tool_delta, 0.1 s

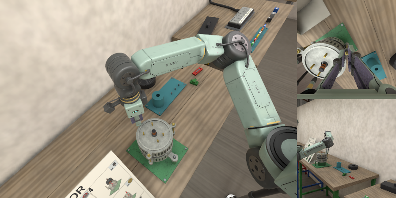R -92 519 299, 0 100 -1, -34 0 94, 6. Base. Camera 700, -8 79 60, 100 10 0

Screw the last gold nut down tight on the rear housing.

R501500500500500557510 B500500500
